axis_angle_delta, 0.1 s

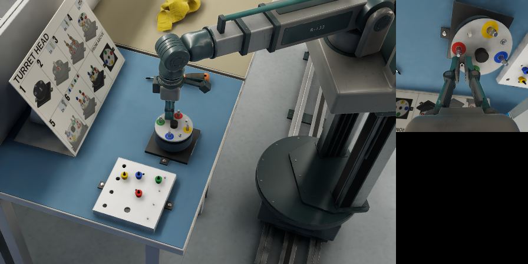R 603 179 889, 0 0 -100, 16 99 0, 8. Camera 725 1187 2065, -13 -62 -78, -99 12 7

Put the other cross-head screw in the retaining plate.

position: 0.1 0.1 -0.1; rotation: 0.00 0.00 -1.00 11.5; gripper: 0.7
